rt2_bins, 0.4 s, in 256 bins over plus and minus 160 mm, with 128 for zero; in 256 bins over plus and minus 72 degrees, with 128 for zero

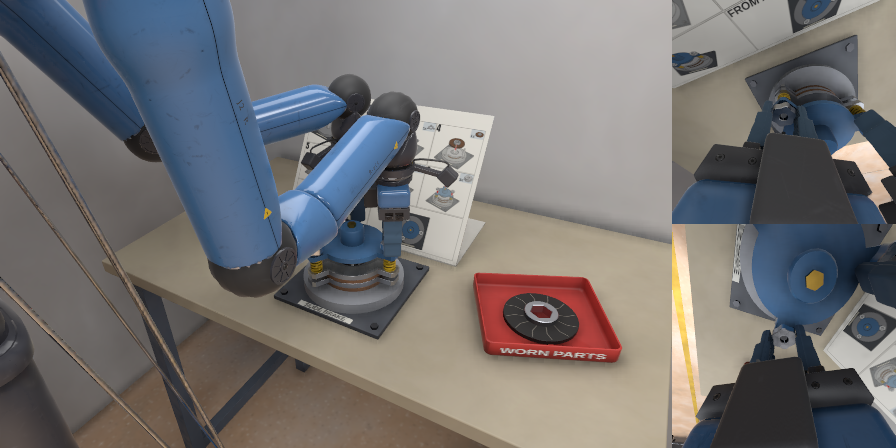R 449 -191 120, 0 -1 -100, 79 61 0, 33. L 498 -68 119, 0 0 -100, -40 -92 0, 33. Base. Camera -140 -574 586, 65 56 -52, 63 -77 -4

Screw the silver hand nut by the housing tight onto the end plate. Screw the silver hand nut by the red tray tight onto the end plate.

0 128 128 128 128 128 43 255 128 128 128 128 128 43 253 128 128 128
